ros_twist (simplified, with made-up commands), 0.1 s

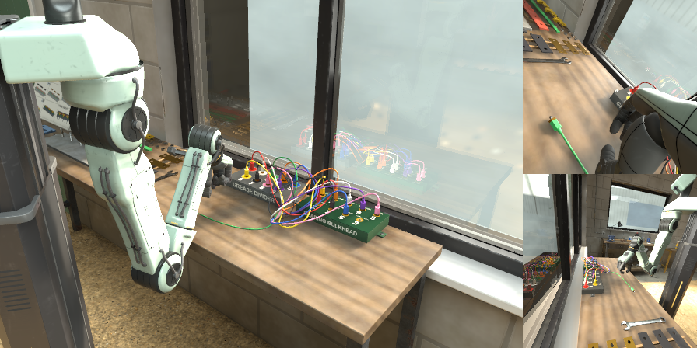R 299 362 81, -6 5 -100, 45 89 2, 12, tips 23 34 129, 23 78 130, 8 52 89, -14 48 80. Base. Camera 182 -883 742, 19 88 -44, 98 -21 0

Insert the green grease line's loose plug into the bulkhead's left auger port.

twist: {linear: {x: -0.143, y: 0.091, z: -0.103}, angular: {x: 0.30, y: 0.53, z: -0.59}}
gripper: {position: 0.011}
thumb: {thumb_x: 0.000, thumb_y: 0.000, thumb_z: 0.000}
index: {index_x: 0.000, index_y: 0.000, index_z: 0.000}
middle: {middle_x: 0.000, middle_y: 0.000, middle_z: 0.000}
ring: {ring_x: 0.000, ring_y: 0.000, ring_z: 0.000}
cmd_vel: {linear: {x: 0.000, y: 0.000}, angular: {z: 0.00}}
